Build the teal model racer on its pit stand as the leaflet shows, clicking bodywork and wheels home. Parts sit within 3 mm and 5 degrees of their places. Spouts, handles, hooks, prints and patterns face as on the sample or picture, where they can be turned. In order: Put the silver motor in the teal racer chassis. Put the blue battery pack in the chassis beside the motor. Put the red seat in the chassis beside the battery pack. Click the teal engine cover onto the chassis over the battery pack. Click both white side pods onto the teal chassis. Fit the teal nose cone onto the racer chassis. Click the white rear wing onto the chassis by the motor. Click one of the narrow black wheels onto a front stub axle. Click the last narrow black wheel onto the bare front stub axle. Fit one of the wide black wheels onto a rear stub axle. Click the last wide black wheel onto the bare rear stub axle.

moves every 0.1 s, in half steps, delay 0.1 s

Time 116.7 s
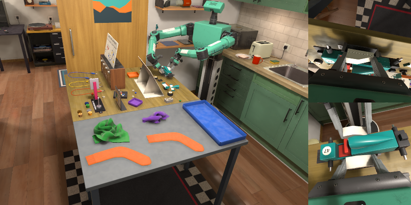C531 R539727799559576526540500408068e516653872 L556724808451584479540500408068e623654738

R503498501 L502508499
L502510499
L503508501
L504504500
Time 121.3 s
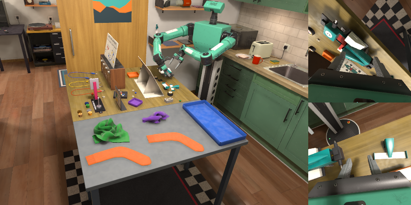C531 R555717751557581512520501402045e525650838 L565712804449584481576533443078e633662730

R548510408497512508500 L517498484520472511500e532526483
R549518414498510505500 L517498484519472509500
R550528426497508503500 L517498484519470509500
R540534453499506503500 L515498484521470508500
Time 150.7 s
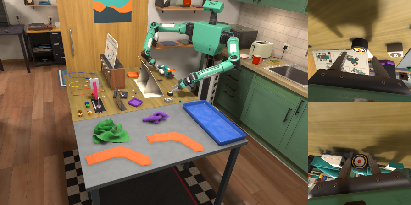C531 R527729818564577501463530588045e514634893 L556724691425564515480500402071e685654699

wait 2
L505496502
R524500509
R516498506501498497500
R505498502500500500500
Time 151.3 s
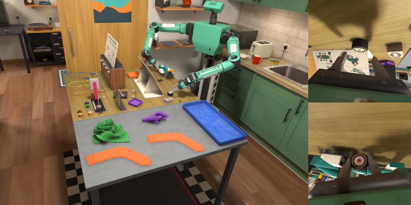C531 R527729818564577501463530588045e514634893 L557724691425564515480500402071e685654699

R503496501
R503498501500500500511
R503498501
hold
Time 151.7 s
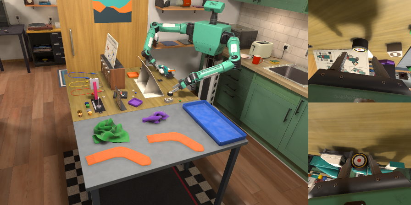C531 R528729818564577501463530588055e514634893 L557724692425564515480499402071e685654699

hold
R499496498
R485488496e498494486
R470482492e497492479 Le496500502
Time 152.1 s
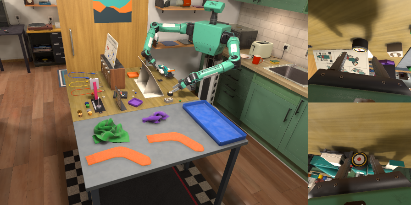C531 R527729818564577501463530588056e514634892 L557724691425564515480499402071e685654699

R463480491502498499500
R466480494503494501500
R473486499503484503500
R478488501504474505500
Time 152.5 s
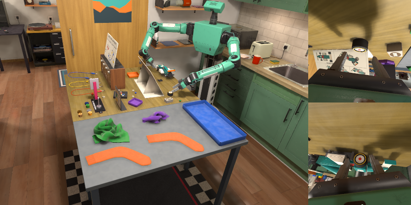C531 R519725816564577504460529587056e513632887 L557724691425564515480499402071e685654699

R482492504507466506500
R481492507507464506500
R480492509507462506500
R479494512507462506500e503510463
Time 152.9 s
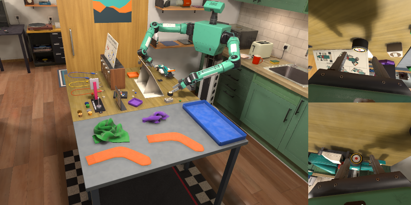C531 R515723817559578520441524577056e513631880 L557724691425564515480499402071e685654699

R481494515507462506500e502514471
R479496516507464506500e502506466
R479496516508464507500e503494463
R479496516508462507500
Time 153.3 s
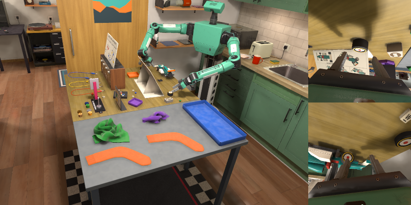C531 R510723820547579539421518559056e513632874 L557724692425564515480499402071e685654699

R480496518507462506500
R480496518507462506500
R479498516507462506500
R478496514507464506500
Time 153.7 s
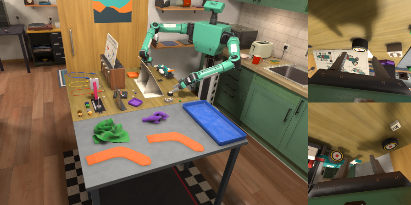C531 R505722823531578554407512536056e514630869 L557724691425564515480499402071e685654699

R478496514507464506500
R478496514507462506500
R478496514507462506500
R478496514508462507500
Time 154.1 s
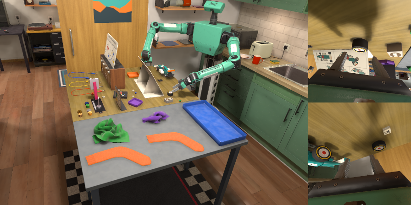C531 R499722827508575565400506505056e514628866 L557724691425564515480499402071e685654699

R477496513508464507500e500508500
R477498513507464506500
R478502514507464506500
R480504514507462506500e500502504
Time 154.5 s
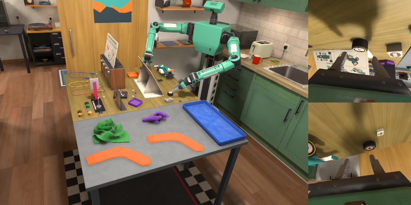C531 R494722829489572568402503482056e514628867 L557724691425564515480499402071e685654699

R481506511507462506500e498516510
R483508510507464506500e499514507
R484510509507464506500e497514508
R486512508507464506500e500522513
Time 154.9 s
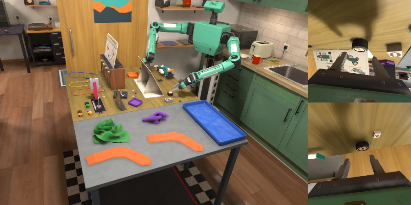C531 R489724832465567565412500452056e514630870 L557724691425564515480499402071e685654699

R488512508504472505500
R493512508503482503500
R495506504
R501502502500498500500
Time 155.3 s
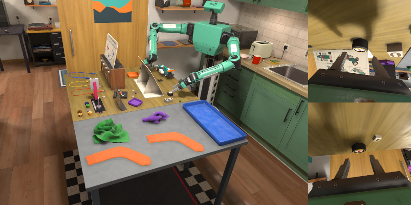C531 R487726833452564560422500438056e513632872 L557724692425564515480499402071e685654699

hold
hold
R500506504
R495514509e501524506
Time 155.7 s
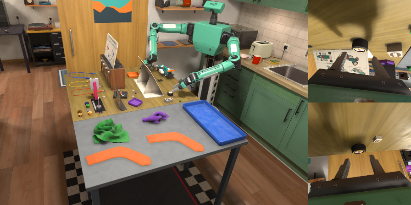C531 R486727833452564560422500437056e513632872 L557724691425564515480499402071e685654699

R492522510498500501500e500534515
R491526513e501528506
R493526514e501522497
R493518510e501516497
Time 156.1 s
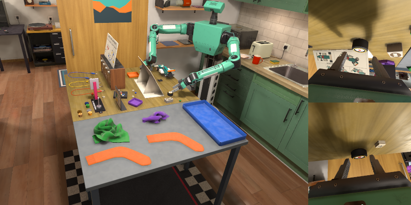C531 R484732835452565559422500437056e513637875 L557724692425564515480499402071e685654699

R495514509
R497510508
hold
hold
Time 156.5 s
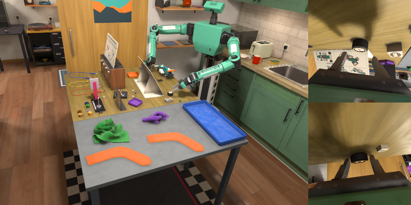C531 R483736837452564559422500437056e514639875 L557724691425564515480499402071e685654699

R502498499500500500497
hold
R503498501
R503498501500500500460
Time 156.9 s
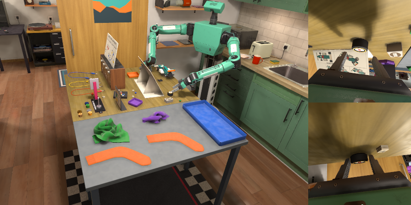C531 R483736837452564559422500437053e514639875 L557724691425564515480499402071e685654699

R501498502500500500460
R503498501500500500490
R503498501500500500490
R503498501500500500490
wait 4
R503480501
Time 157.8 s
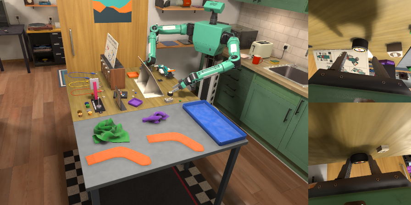C531 R483736837452564559422500437045e514639875 L557724691425564515480499402071e685654699

R504462500498502501500
R512450501491506504500
R519446502485512507500
R527448501480516509500
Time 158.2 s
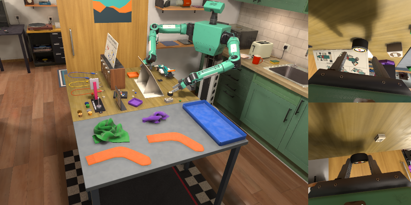C531 R485728837452566558421496439045e513636879 L557724691425564515480500402071e685654699

R533454500475520512500
R539458500472522511500
R541460499472522511500
R546464499473522513500
